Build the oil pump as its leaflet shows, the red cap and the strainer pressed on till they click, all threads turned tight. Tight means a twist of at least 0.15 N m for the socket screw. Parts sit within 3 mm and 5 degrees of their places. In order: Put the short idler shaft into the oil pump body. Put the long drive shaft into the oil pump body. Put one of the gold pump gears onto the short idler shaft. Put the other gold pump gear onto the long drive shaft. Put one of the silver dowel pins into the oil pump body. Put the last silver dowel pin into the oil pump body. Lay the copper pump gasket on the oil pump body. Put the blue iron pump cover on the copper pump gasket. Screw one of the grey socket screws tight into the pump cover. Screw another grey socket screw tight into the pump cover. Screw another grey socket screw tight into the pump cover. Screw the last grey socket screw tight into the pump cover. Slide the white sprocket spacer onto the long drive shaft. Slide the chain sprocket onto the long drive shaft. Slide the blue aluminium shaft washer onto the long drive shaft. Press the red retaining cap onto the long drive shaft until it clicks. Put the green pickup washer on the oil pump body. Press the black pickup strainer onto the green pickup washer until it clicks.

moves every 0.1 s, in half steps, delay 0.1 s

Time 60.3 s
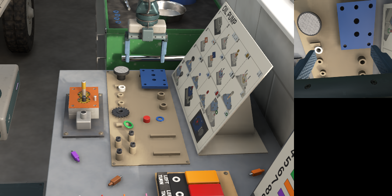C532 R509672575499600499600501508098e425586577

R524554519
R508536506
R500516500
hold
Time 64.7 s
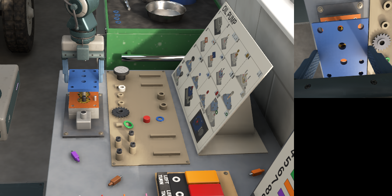C532 R464669535500600499599500511084e390571563

R498510501502500499500
R498508501
R500514500
R500520500
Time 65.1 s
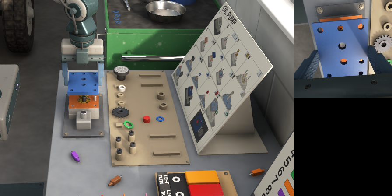C532 R463672536500600500599500511084e390572563

R500524500
R499522498
R500516500
R500508500
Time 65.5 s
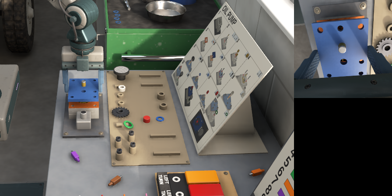C532 R463678535500600500599500511084e394572563

R498508501
R498512501
R500514500
R500510500
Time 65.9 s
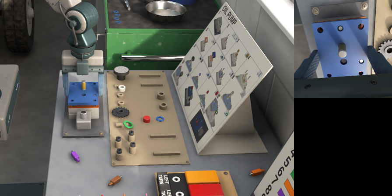C532 R463681536500600500599500511084e395573563

hold
hold
R500496500
hold
R500500500500500500510
